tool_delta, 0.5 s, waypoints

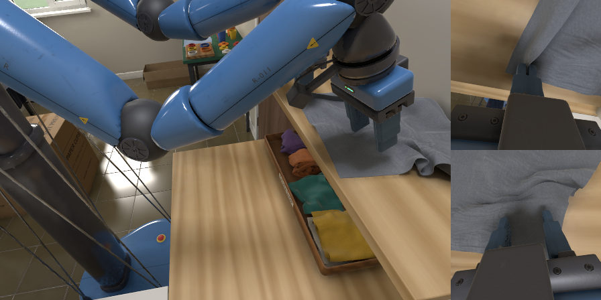R 214 246 315, 39 91 12, 29 -1 -96, 46. L 151 267 487, 15 99 3, 18 1 -98, 2. Base. Camera 668, -5 65 76, 100 8 0

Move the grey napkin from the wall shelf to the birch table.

R449497489487498531497 L500500500500500500502 B500500500
